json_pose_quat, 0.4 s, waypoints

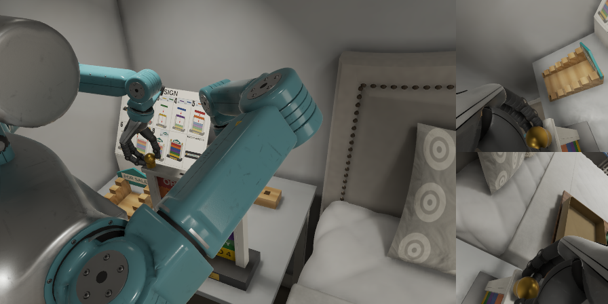R 476 -49 1078, 2 34 -94, -4 -94 -34, 28, tips 14 24 124, 24 66 125, 6 68 125. L 409 216 1078, 21 -27 -94, 58 -74 34, 28, tips 15 -21 124, 24 -64 125, 6 -65 125. Base. Camera -51 -478 1613, 63 55 -55, 63 -78 -6
{"right": {"position": [0.476, -0.049, 1.078], "rotation": [0.174, -0.985, 0.020, -0.006], "gripper": 0.028, "thumb": [0.014, 0.024, 0.124], "index": [0.024, 0.066, 0.125], "middle": [0.006, 0.068, 0.125]}, "left": {"position": [0.409, 0.216, 1.078], "rotation": [0.164, 0.932, 0.319, 0.056], "gripper": 0.028, "thumb": [0.015, -0.021, 0.124], "index": [0.024, -0.064, 0.125], "middle": [0.006, -0.065, 0.125]}, "base": [0.000, 0.000, 0.000]}

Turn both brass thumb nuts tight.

{"right": {"rotation": [0.174, -0.984, 0.019, -0.005], "gripper": 0.038, "thumb": [0.015, 0.020, 0.124], "index": [0.024, 0.072, 0.125], "middle": [0.006, 0.073, 0.125]}, "left": {"rotation": [0.163, 0.932, 0.320, 0.057], "gripper": 0.039, "thumb": [0.015, -0.019, 0.124], "index": [0.024, -0.073, 0.125], "middle": [0.006, -0.074, 0.125]}}
